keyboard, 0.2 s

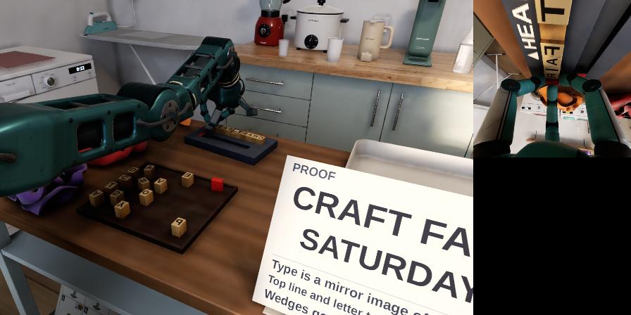R -70 361 892, -38 86 34, -84 -16 -53, 11, tips 0 -19 152, 17 10 152, -4 2 146. Base. Camera 406, 1 47 88, 100 -2 0

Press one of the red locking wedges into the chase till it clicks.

> f5 x11 thumb 0 6 -4 index -7 -4 -7 middle 5 -3 -4
